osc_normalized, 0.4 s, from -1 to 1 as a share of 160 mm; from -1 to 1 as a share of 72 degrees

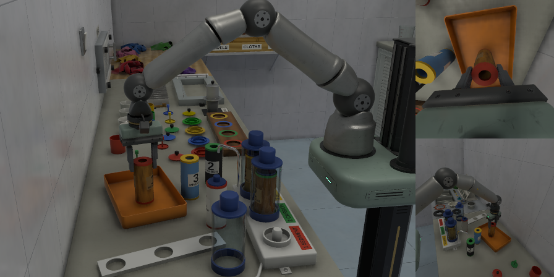R 660 39 119, 0 0 -100, 98 22 0, 54. Base. Camera 635 1209 660, -12 -92 -37, -99 13 0

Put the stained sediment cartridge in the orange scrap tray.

[0.004, -0.006, -0.022, 0.000, 0.000, 0.000, 0.21, 0.000, 0.000, 0.000]
